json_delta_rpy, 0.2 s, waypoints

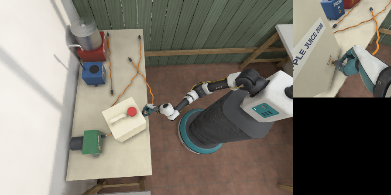R 493 -534 879, 71 -9 -70, -31 -93 -20, 5, tips 14 34 124, 15 62 125, 7 45 63, -10 43 56, -22 42 51. Base. Camera 702 -328 2021, -26 -24 -93, -70 71 2

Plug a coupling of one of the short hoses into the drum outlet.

{"arm": {"position": {"x": 5.2, "y": 1.2, "z": 3.7}, "rotation": {"roll": 0.0, "pitch": -0.5, "yaw": -1.0}, "grip": 0.00, "thumb": {"thumb_x": 6.0, "thumb_y": 34.3, "thumb_z": -16.8}, "index": {"index_x": 8.1, "index_y": -36.2, "index_z": -19.0}, "middle": {"middle_x": 0.0, "middle_y": 0.0, "middle_z": 0.1}, "ring": {"ring_x": -0.1, "ring_y": 0.3, "ring_z": -0.1}, "little": {"little_x": 0.6, "little_y": -0.7, "little_z": 0.2}}, "base": {"forward": -0.2, "left": 0.1, "turn_left": 0.0}}
